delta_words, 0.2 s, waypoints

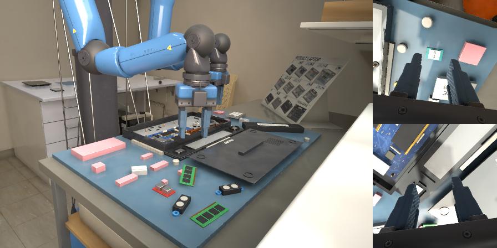R 29 211 611, 0 100 1, 98 0 21, 48. L 126 207 977, 0 100 0, 57 0 82, 38. Base. Camera 277, 2 30 95, 100 -5 0

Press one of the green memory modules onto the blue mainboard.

R left 7 near 66 cw 13 L right 0 B500500500
